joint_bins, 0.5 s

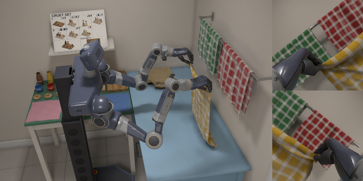R joints 23 75 -32 88 30 -71 17, 673 -154 1225, 63 12 -77, 75 15 64, 0, tips 14 41 125, 21 52 126, 4 52 125, -13 47 122, -28 48 110. L joints 11 69 -14 87 20 -76 5, 674 154 1225, 63 -13 -77, -75 15 -64, 0, tips 16 -37 125, 22 -50 126, 6 -47 124, -13 -47 122, -28 -49 109. Torso joints 541. Base. Camera 152 -1386 2117, 8 82 -57, 99 -13 -4

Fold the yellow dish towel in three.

142 107 120 166 140 92 134 0 128 128 128 128 128 128 128 128 128 128 128 128 128 128 128 135 102 125 168 134 88 130 0 128 128 128 128 128 128 128 128 128 128 128 128 128 128 128 128 128 128 128
